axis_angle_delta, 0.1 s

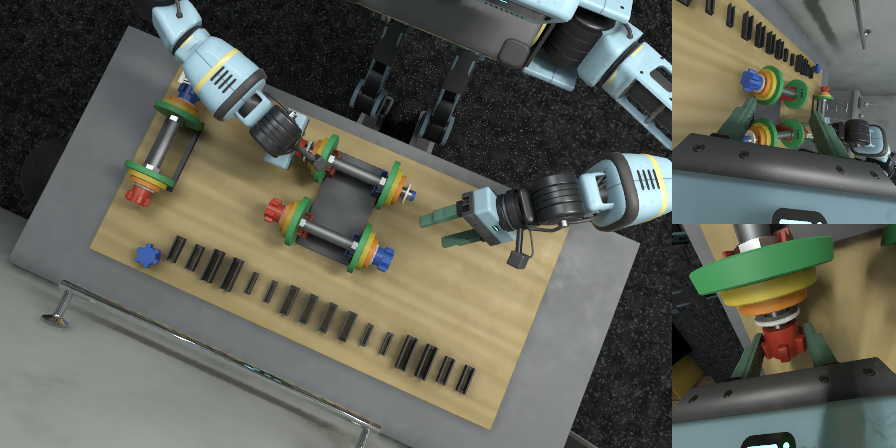R 429 -174 78, -17 0 -99, 99 0 -17, 51. L 506 159 243, 49 -65 -58, -10 -70 70, 72. Base. Camera 664 36 1160, -10 -5 -99, -40 92 -1

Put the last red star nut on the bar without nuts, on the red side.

right position: 0.0 0.3 0.0; rotation: 0.96 -0.28 -0.08 0.4; gripper: 4.1
left position: 0.0 0.1 0.0
base: 0.0 0.0 0.0
